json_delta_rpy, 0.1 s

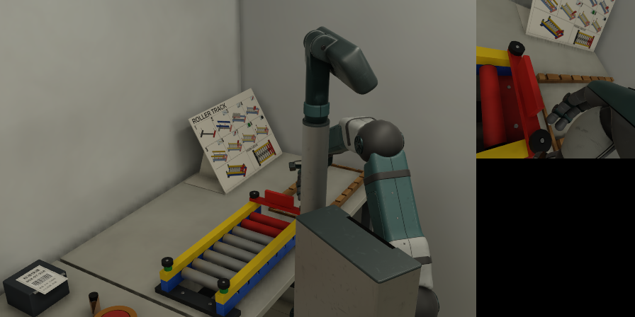R 213 591 129, -9 -9 -99, 35 93 -11, 40, tips 15 19 124, 24 74 125, 7 75 125. Base. Camera -663 -655 955, 42 81 -41, 88 -47 -2

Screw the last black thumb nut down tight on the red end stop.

{"arm": {"position": {"x": -0.6, "y": 0.0, "z": -2.0}, "rotation": {"roll": 1.1, "pitch": -2.2, "yaw": 2.6}}}
